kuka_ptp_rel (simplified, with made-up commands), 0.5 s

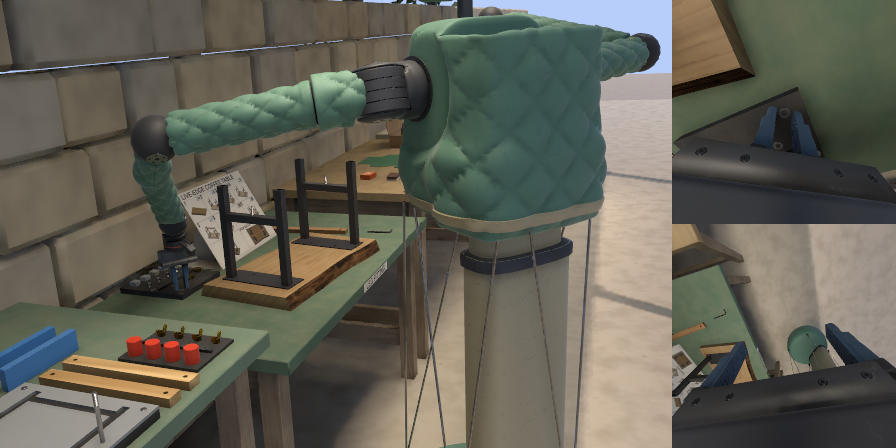R joints 105 83 -88 116 -82 104 -95, 601 -539 1292, 1 0 -100, -78 -63 0, 110. L joints 77 65 -115 83 88 -52 -156, 713 609 756, 0 0 -100, -5 100 0, 22. Torso joints 798. Base. Camera -1318 1096 1491, 86 -44 -27, -47 -88 -6

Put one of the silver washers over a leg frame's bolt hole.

L: PTP_REL {A1 -0.58, A2 -0.39, A3 0.06, A4 -0.54, A5 0.05, A6 0.46, A7 -0.09}
